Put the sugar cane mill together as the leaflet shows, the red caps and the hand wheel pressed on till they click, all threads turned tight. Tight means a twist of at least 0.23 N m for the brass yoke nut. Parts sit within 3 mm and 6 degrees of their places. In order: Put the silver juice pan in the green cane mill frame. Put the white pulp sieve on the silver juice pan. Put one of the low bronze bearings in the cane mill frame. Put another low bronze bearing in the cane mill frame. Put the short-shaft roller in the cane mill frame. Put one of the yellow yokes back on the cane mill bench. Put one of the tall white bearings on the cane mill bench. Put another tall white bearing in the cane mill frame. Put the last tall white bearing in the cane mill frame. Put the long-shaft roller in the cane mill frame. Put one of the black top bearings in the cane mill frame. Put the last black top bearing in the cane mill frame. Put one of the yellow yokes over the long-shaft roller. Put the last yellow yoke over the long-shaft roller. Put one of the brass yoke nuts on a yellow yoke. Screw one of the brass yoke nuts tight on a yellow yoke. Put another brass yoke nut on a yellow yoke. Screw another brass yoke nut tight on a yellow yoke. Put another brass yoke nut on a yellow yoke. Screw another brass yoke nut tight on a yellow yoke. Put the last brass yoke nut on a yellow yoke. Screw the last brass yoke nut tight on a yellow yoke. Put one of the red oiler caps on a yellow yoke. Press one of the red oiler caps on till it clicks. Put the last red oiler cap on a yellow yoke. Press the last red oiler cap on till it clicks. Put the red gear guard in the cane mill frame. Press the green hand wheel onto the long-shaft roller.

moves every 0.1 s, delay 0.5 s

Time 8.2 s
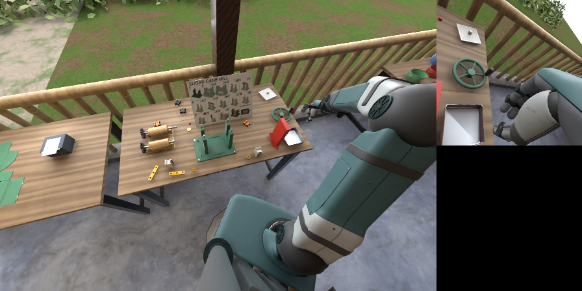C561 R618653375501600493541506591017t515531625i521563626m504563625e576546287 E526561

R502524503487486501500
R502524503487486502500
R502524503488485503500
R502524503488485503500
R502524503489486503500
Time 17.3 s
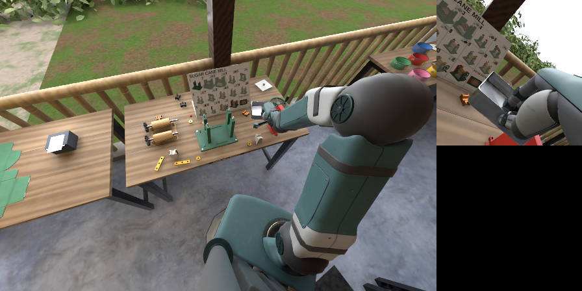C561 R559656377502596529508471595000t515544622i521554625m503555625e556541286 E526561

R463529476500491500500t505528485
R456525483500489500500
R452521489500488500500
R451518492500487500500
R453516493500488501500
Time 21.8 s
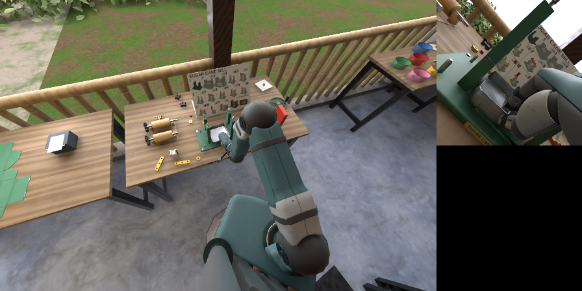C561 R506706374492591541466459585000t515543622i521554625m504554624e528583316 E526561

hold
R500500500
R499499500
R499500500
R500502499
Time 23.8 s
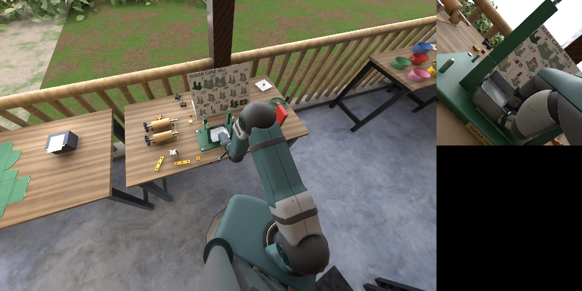C561 R505707374492591541466459585000t515543622i521554625m504554624e527583316 E526561

Rt500498500i500502500m500502500
Rt500496500i500504499m500504499
Rt500492500i500507499m500506499
Rt500489501i500507499m500507500
Rt500491502m500504501
Rt500495502i500501501
R500495500
R501487500
R502478497500500499500
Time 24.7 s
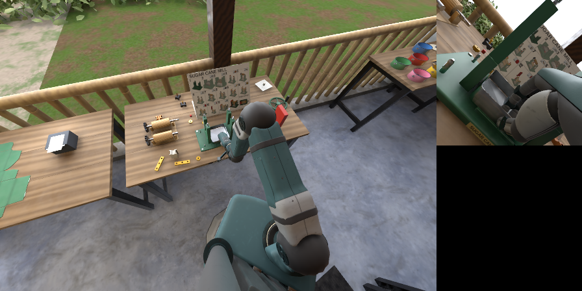C561 R505707374492591540466459585005t515539622i521559625m504559624e528583316 E526561

R504473491
R505474487
R505480486
R503487490
R501494495
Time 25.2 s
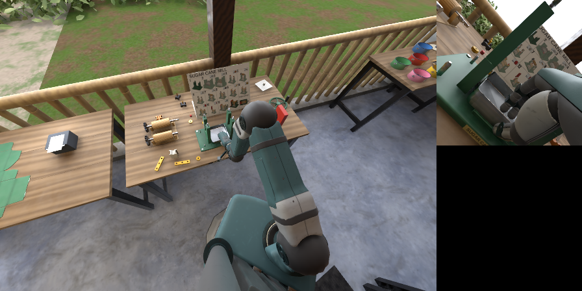C561 R506704374492591541466459585018t515530625i521563626m504563625e528581315 E526561

hold
hold
hold
Rt500499500i500502500
Rt500490502i500513502m500494496
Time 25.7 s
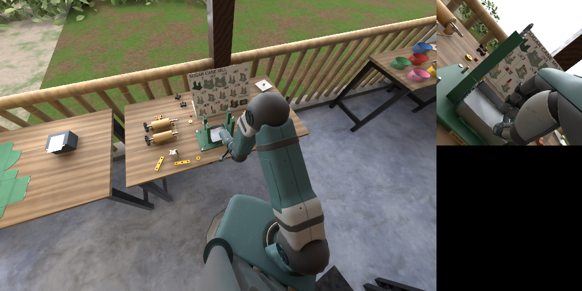C561 R508693369493591541466459585017t515530625i521563626m504563625e530569310 E526561

Rt500475502i498528502m501482477
Rt500464500i495536499m502482462
Rt501467497i495530496m501490459
Rm501499474
Rm501500487
Rm501499494
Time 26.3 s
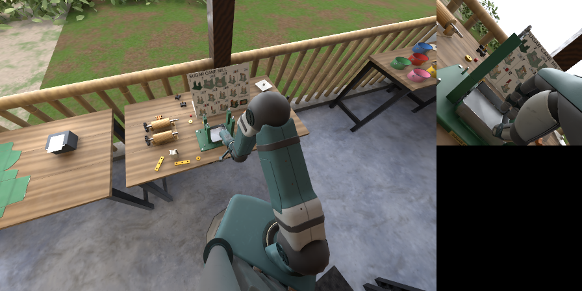C561 R508692368493591540466460585020t515528625i521566626m504562624e530569310 E526561

Rm500499497
R502495501500499498500t499515501i499489501
R505487502499498495500
R508477503498497491500t500514501i500487501
R511468504497495488500t500511500i500487500
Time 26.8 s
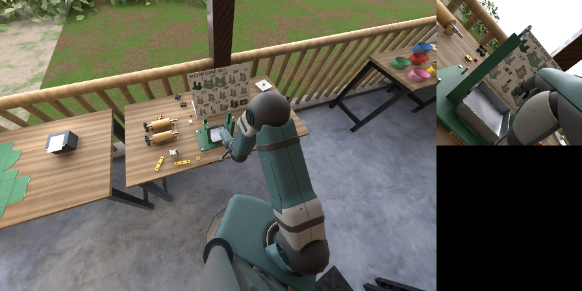C561 R508692368493591540466460585071t516489623i516605624m506545576e530569310 E526561

R513462505497494485500t500512500i500487500
R514460505496493484500t500512500i500488500
R515459505496492484500t500511500i500488500
R516458505495492485500t500509500i500489500
R515459505495492485500t500507500i500495500
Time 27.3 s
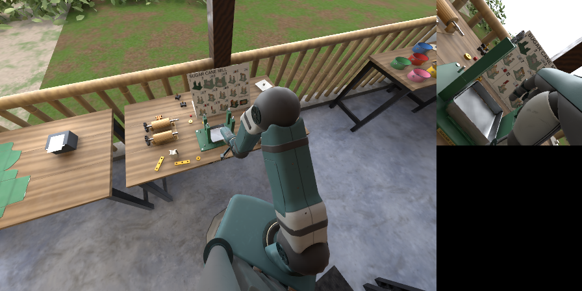C561 R510685369500592539459465584049t515504625i515592625m506544574e532563306 E526561

R514462504495492486500t500502500i500496500
R513468504496493489500t500502499i500496499
R510476503497495492500t501514496i502483496m500500498
R506486501498497495500t501507499i501494499m500500499
Rt501515497i501488497m500500497
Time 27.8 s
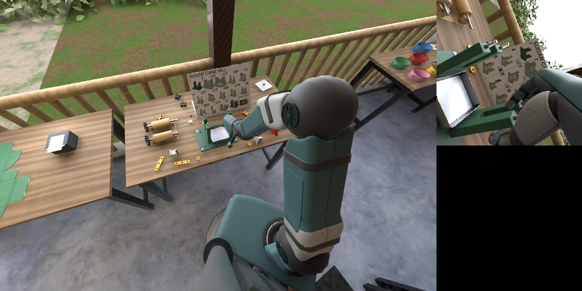C561 R519664372521592533440485579023t515520625i515573625m506544574e539545290 E526561

Rt500493502i499509502m500500501
R501501501500500500500t499492502
hold
R500500500m500500501 B503500502
Rt500498500 B512500508
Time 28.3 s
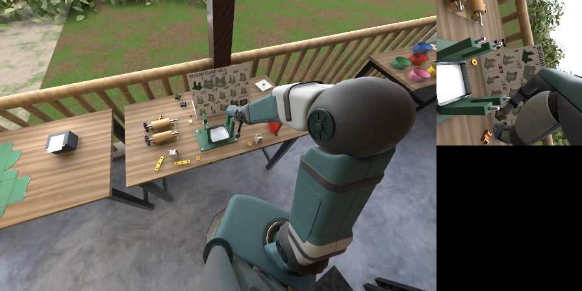C561 R524650373532589531431500572007t516530623i516562623m506544573e543538280 E526561

B525500517
B538501526
R500501502 B549502533
B557502537
B561502539
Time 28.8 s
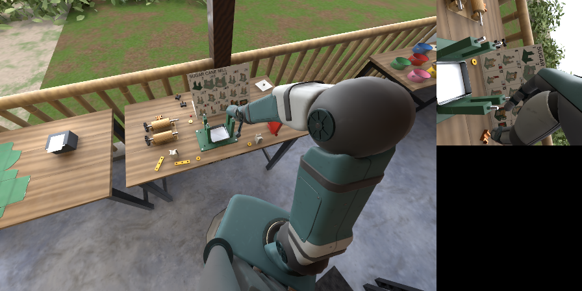C561 R524650374533589531431500572018t515524625i516570625m506544574e543538280 E526561

B563502540
B562502540
B558502538
B551502533
B542501526
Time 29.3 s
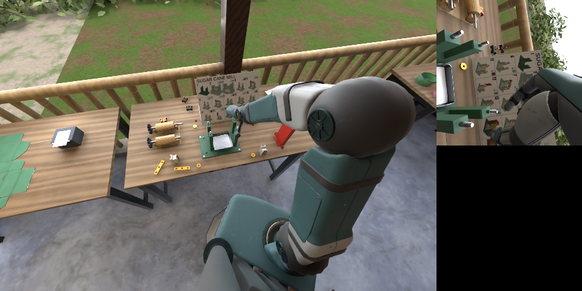C561 R524650373532589531431500572019t515523624i516570625m506544574e542538277 E526561

B530501518
R501499499 B517501511
R500499498 B507501500
B507500485
B514500469
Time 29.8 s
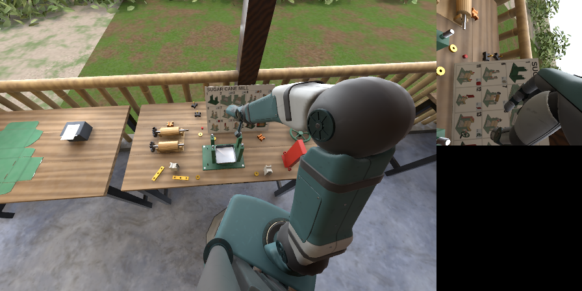C561 R524651373532589531431500572019t515523624i516570625m506544574e542538277 E526561

R502501502 B523500454
R502501502 B531499442
R502500500 B535498432
B537498428
B537498430
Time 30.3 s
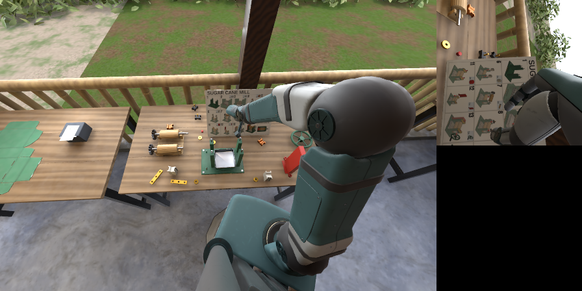C561 R525650374533589531431500572019t515523624i516570625m506544574e543538280 E526561

R500500500500500500500 B535498434
R500500500 B530498441
B524499453
B516499470
R499499498 B508500486
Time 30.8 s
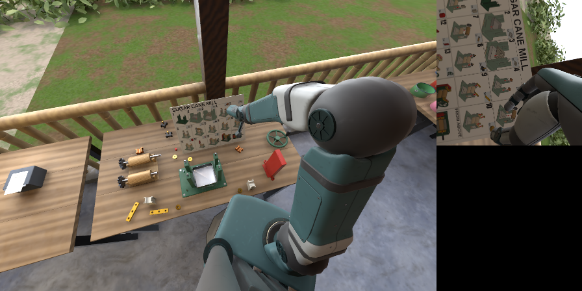C561 R525651373533589531431500572019t515523624i516570625m506544574e541537278 E526561

R498499498
hold
hold
hold
R502507508
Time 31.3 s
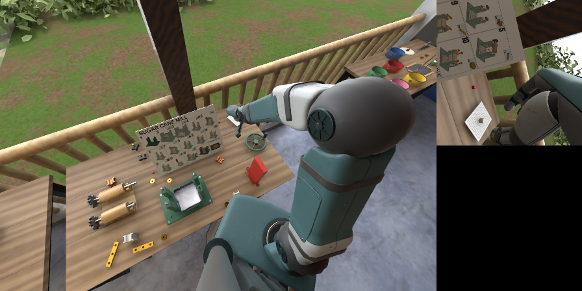C561 R524651373533589531431500572019t515523624i516570625m506544574e542538279 E526561

R503514517500501500500
R504522528500502500500
R506526534500503500500
R508529537500503500500
R509530538501503500500
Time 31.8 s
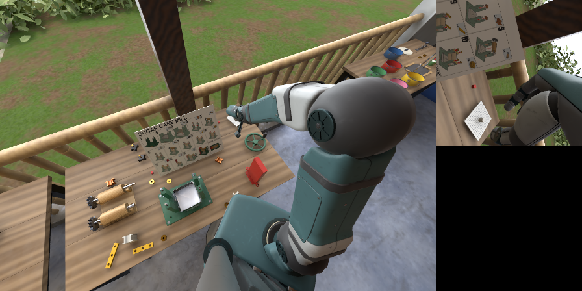C561 R524651373532589531431500572019t515523624i516570625m506544574e543538280 E526561

R510530538501503500500
R511530538501503500500
R511530538501503500500
R512529538501503500500
R512528536501502500500
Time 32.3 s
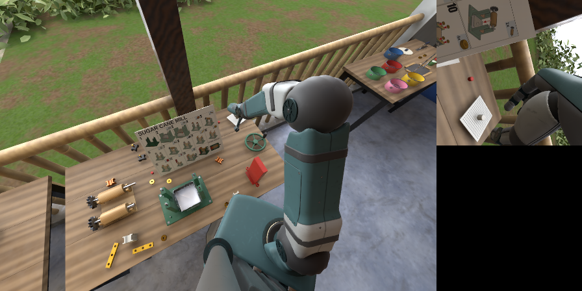C561 R527664390534589529434501575019t515523624i516570625m506544574e542548295 E526561

R511526533500502500500
R509520526501502500500
R506513517501501500500
R503506508
hold
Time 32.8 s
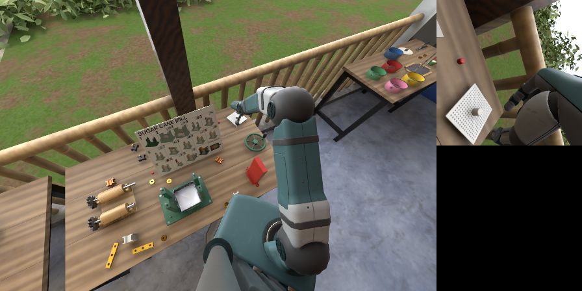C561 R533680410536589527439500579019t515523624i516570625m506544574e543567312 E526561

hold
hold
R498509503
R496518507
R494527510
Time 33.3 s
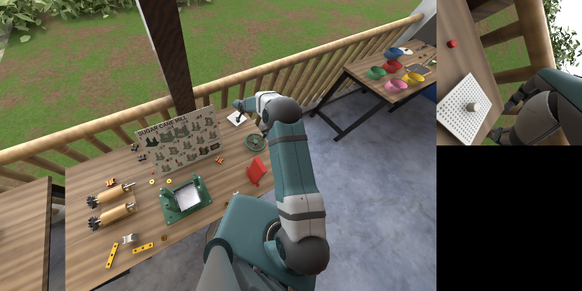C561 R537688420536589527440500580019t515523624i516570625m506544574e544581319 E526561

R492531510
R493529508500499500500
R495524505
R498519502
R499516501
R500509501
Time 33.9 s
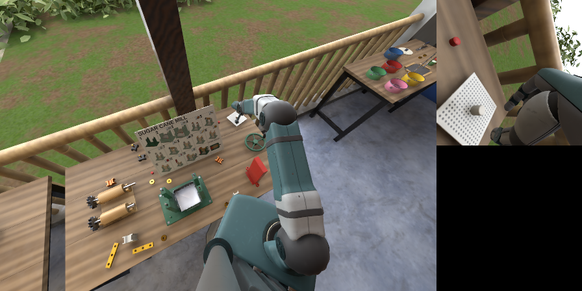C561 R536695423536589527440500580019t515523624i516570625m506544574e544588321 E526561

R500503500
hold
hold
Rt500506500i499496500
hold
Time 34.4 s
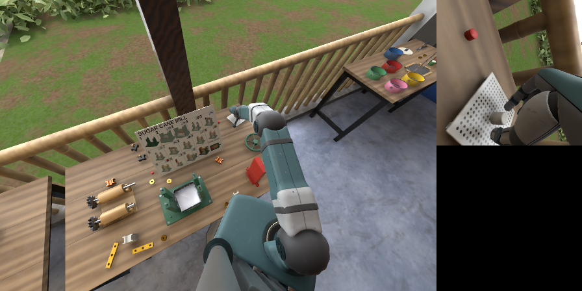C561 R534707425536589527439501580019t515523624i516570625m506544574e543601324 E526561

Ri500496500
Rt500505500i500495500
Rt500504500
Rt500504500i500496500
Rt500505500i500495500
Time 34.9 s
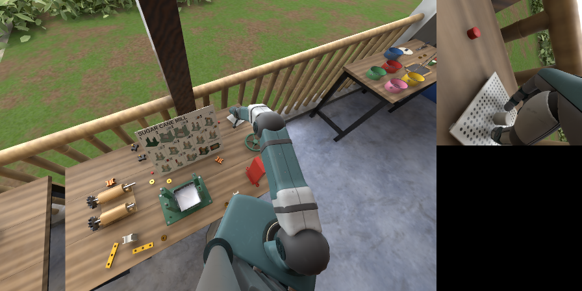C561 R533708425536589527439500580016t515525625i515569625m506544574e543601324 E526561

Rt500505500
Rt500501499i500499499
Rt501505498i501495498m500500499
Rt501509497i502491497m500500497
Rt501510497i502490497
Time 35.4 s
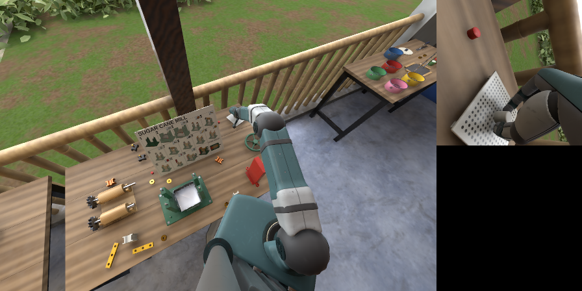C561 R533708425536589527439500580006t515532625i515563625m506544574e543601324 E526561

R500500500500501501500m500500497
R501500501497505504500t501510497m500500497
R501500501495509508500m500500497
R501500501494512509500m500500497
R502500501494512510500
R502500502495512509500m500500497
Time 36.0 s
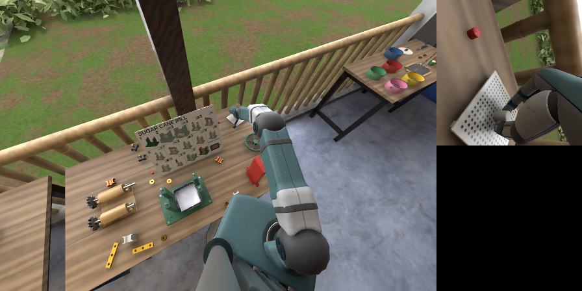C561 R533708425536589527440500580004t515534624i516561625m506544572e543601324 E526561

R502500502496513509500
R502500501496513510500
R502500501497513509500t502508498i500493498m500500497
R502500501497513509500t502505499i500496499
R503500500498513509500t502504499i500497499m500501499
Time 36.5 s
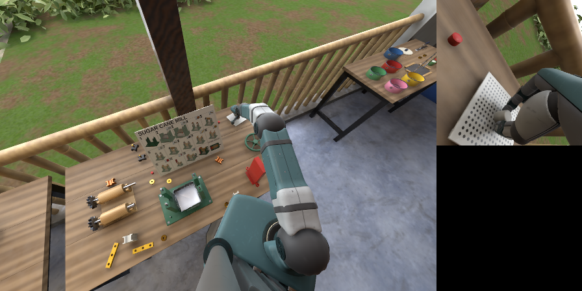C561 R534709425526596513455500589004t515534624i516561625m506544568e543603325 E526561

R503500500498513509500m500500502
R502500500499513509500
R501500500499508506500t502504499
hold
R500500500500500500500
